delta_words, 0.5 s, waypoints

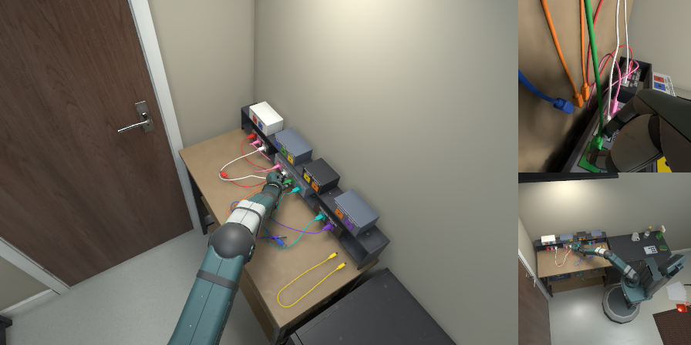R 138 914 733, 74 52 43, -49 -2 87, 3, tips 17 34 124, 17 58 125, 7 45 63. Base. Camera 977, 2 76 65, 100 -3 0

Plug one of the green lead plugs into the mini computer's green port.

R right 1 away 2 tipaway 0 close 3t501522492i503479491m500500500 B500500500
